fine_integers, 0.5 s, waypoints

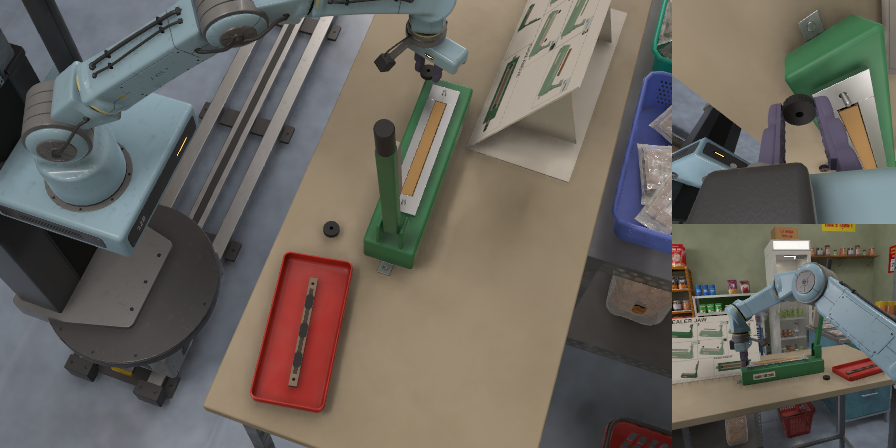R 609 335 100, 0 0 -100, 94 -33 0, 26. Base. Camera 823 -599 1329, -18 42 -89, 94 34 -3
60857,33543,10027,-25587,-18189,11,2646,0,0,0

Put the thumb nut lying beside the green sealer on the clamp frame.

64383,30353,11346,-17015,-26414,-78,2082,2,12,0
